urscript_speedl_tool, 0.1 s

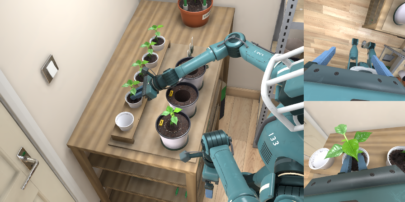R -211 1159 973, -84 54 4, 6 0 100, 18. L 85 985 467, 0 100 0, 29 0 96, 110. Base. Camera 2111, -9 78 62, 99 11 0

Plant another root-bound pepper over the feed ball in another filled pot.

speedl(in_tool([0.004, -0.010, -0.119, 0.00, 0.00, 0.00]), a=5) # right
rq_move(214) # right
speedl(in_tool([0.000, 0.000, 0.000, 0.00, 0.00, 0.00]), a=5) # left
rq_move(0) # left
set_base([0.000, 0.000, 0.00])
